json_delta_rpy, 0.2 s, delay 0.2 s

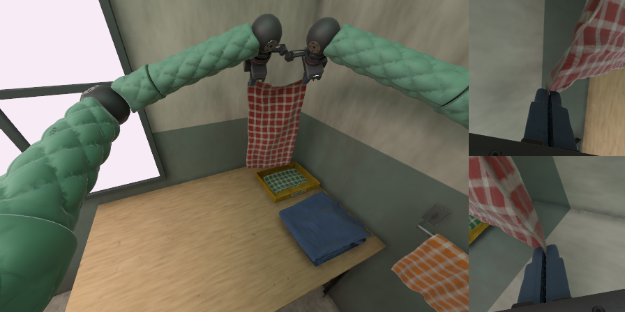R 935 -178 671, 71 -8 -70, 70 20 68, 2. L 877 40 671, 66 18 -73, -70 -19 -68, 2. Base. Head 8 35. Camera 156 10 820, 81 11 -58, 14 -99 0

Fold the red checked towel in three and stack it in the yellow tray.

{"right": {"position": {"x": 22.8, "y": -10.1, "z": -12.2}, "rotation": {"roll": -0.2, "pitch": 0.6, "yaw": 1.3}, "grip": 0.04}, "left": {"position": {"x": 17.9, "y": -11.3, "z": -12.1}, "rotation": {"roll": -0.4, "pitch": 0.4, "yaw": 1.5}, "grip": 0.00}}
